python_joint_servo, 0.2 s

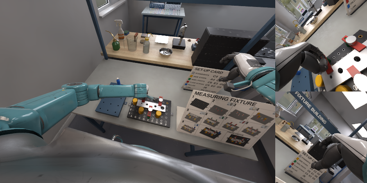R joints 42 63 -39 134 17 -69 62, 501 -269 385, 56 0 -83, 83 0 56, 65, tips 15 6 125, 24 87 125, 7 87 126. L joints 52 23 -81 95 17 -77 78, 471 64 98, 0 1 -100, -100 -2 0, 22, tips 16 -28 124, 24 -65 125, 6 -65 125. Torso joints 472. Base. Head 14 53. Camera 96 18 660, 58 15 -80, 25 -97 0
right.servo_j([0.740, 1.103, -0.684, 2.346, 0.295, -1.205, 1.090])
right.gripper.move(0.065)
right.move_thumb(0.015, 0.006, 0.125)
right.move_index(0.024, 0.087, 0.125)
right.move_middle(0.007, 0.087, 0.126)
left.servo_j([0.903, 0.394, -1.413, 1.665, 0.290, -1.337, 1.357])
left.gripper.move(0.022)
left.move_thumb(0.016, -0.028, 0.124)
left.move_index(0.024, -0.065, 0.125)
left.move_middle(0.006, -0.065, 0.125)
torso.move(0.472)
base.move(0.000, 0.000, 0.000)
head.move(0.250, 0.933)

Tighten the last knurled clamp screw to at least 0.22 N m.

right.servo_j([0.741, 1.104, -0.684, 2.345, 0.298, -1.205, 1.089])
right.gripper.move(0.066)
right.move_index(0.024, 0.086, 0.125)
left.servo_j([1.003, 0.519, -1.503, 1.670, 0.525, -0.952, 0.914])
left.gripper.move(0.007)
left.move_thumb(0.016, -0.045, 0.119)
left.move_index(0.023, -0.057, 0.124)
left.move_middle(0.006, -0.056, 0.123)
torso.move(0.471)
